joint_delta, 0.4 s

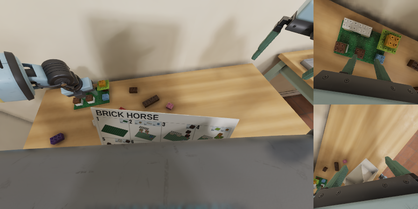R joints 134 68 -79 117 -71 110 -87, 400 -339 352, 0 0 -100, -65 -76 0, 110. L joints 126 55 -122 108 -110 59 -104, 527 326 77, 27 7 -96, 28 -96 1, 51. Torso joints 401. Base. Head -3 60. Camera 181 -3 549, 50 -3 -87, -5 -100 0

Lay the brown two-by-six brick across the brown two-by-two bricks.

R499500499501499499500500 L491403523490535571731500 B500500500
